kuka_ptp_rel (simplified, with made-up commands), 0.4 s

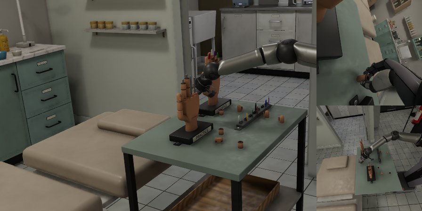R joints 95 30 65 57 -90 -37 3, 696 -171 892, 10 -22 -97, 90 44 0, 11, tips 13 28 104, 20 52 105, 5 52 105, -8 34 52. Torso joints 755. Base. Camera -180 1204 1468, 57 -76 -31, -81 -58 -8

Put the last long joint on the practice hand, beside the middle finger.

PTP_REL {A1 7.58, A2 1.03, A3 1.28, A4 4.87, A5 -0.95, A6 -7.95, A7 5.07}
GRIP(0.0)
SET_thumb({thumb_x -0.7, thumb_y 1.1, thumb_z -0.1})
SET_index({index_x -0.1, index_y -1.3, index_z 0.0})
SET_middle({middle_x 0.0, middle_y -1.0, middle_z -0.1})
SET_ring({ring_x 0.0, ring_y 0.0, ring_z -2.5})
